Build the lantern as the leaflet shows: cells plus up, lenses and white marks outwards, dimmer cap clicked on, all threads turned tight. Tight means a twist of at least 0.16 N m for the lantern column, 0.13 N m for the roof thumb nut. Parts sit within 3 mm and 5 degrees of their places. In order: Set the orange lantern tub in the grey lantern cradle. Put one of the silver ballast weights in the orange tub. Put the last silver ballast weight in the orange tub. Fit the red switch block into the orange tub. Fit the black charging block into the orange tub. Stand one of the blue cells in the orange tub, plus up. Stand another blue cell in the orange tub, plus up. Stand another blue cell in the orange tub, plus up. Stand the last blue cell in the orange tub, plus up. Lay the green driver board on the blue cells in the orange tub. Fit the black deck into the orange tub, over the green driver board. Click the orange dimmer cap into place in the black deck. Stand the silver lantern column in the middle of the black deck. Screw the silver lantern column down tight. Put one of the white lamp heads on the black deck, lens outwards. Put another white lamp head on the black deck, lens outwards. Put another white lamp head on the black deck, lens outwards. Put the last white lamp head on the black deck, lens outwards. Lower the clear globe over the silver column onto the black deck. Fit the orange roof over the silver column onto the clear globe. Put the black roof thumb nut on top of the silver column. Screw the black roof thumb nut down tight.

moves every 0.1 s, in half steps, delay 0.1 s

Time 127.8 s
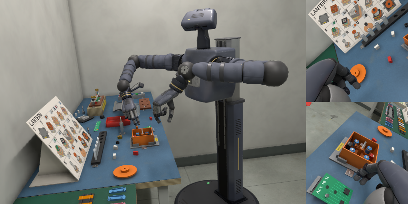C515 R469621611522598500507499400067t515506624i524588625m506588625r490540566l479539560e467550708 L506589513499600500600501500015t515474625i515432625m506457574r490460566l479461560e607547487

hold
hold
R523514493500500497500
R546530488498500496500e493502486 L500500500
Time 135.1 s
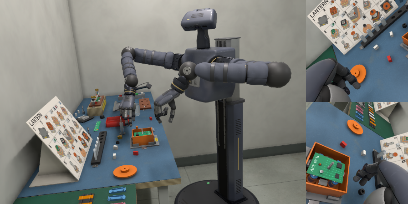C515 R459612592498600499467498405064t515508625i524586626m507586625r490541565l478540558e462535693 L506589513499600500600501499015t515474625i515432625m506457574r490460566l479461560e607547487

R417500595501552498500r500499501l501499501e526512578
R417500595501552498500e529512572
R419500596502552501500e529512565
R419500596502550501500e528512554
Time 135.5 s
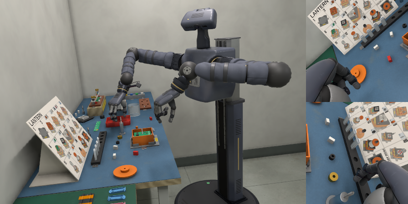C515 R441612613499600499433499425064t515507625i524586626m507586625r490540566l479539559e469538710 L506589513499600500600501499015t515474625i515432625m506457574r490460566l479461560e607547487

R417502595501550498500e526512547
R417502595501552498500e524510540
R417504595502552501500e520512532
R417504595502552501500e517524530
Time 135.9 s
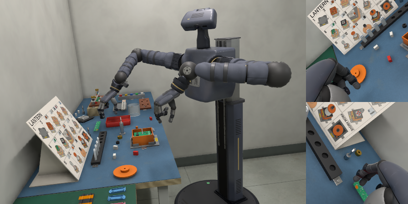C515 R426613632500600500412500452064t515507625i524586626m507586625r490540566l479539559e473540717 L506589513499600500600501499015t515474625i515432625m506457574r490460566l479461560e607547487

R419504596500552500500
R419506596500552500500
R417506595502550501500
R417506595503550500500e494502492
